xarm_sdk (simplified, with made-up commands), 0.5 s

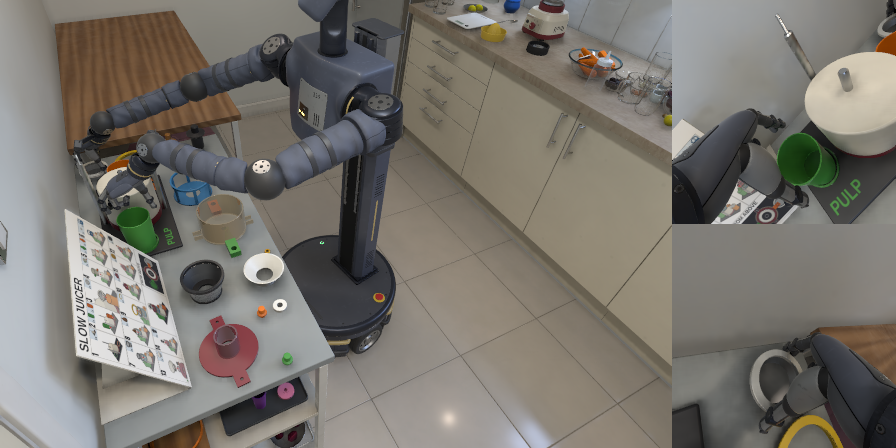R 641 -586 769, 1 0 -100, 54 -84 0, 96, tips 15 -11 123, 24 104 125, 6 106 125, -10 40 66, -22 39 59. L 633 -144 901, 1 -1 -100, -88 48 -1, 96, tips 15 10 123, 24 -103 125, 6 -105 125, -10 -40 66, -21 -40 59. Base. Camera 775 887 1718, -47 -54 -69, -78 63 4
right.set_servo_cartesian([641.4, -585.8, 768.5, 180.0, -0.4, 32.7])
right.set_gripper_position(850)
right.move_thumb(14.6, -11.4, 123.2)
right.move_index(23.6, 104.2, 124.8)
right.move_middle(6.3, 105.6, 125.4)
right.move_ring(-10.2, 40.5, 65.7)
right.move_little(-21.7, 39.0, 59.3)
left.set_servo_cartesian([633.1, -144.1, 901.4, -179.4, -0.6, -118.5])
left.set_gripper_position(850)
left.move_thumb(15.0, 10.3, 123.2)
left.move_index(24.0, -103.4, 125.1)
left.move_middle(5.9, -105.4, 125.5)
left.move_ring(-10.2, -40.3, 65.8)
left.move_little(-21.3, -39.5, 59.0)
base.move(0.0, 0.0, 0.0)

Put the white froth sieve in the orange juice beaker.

right.set_servo_cartesian([641.3, -585.3, 769.0, 179.9, -0.3, 32.7])
right.set_gripper_position(802)
right.move_thumb(15.5, -7.9, 124.5)
right.move_index(23.7, 101.1, 125.3)
right.move_middle(6.3, 95.6, 125.3)
right.move_ring(-10.3, 40.5, 65.2)
right.move_little(-21.0, 39.1, 58.6)
left.set_servo_cartesian([553.6, -90.1, 893.8, -179.5, -0.2, -135.7])
left.set_gripper_position(451)
left.move_thumb(15.1, -19.6, 124.5)
left.move_index(23.8, -81.0, 125.5)
left.move_middle(6.3, -81.2, 125.5)
left.move_ring(-10.3, -40.2, 65.7)
left.move_little(-21.0, -39.6, 59.1)
